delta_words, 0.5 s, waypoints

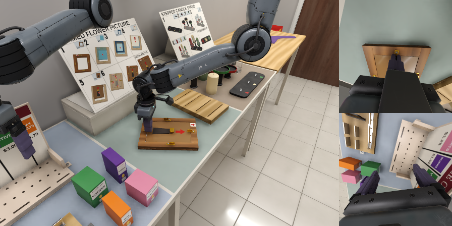R -395 379 367, 2 100 -3, -98 3 20, 94. L -86 554 655, 0 100 -1, 18 1 98, 2. Base. Camera 589, 0 59 81, 100 0 0

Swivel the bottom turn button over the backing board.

R away 1 L right 2 down 2 away 4 ccw 9 close 2 B500500500
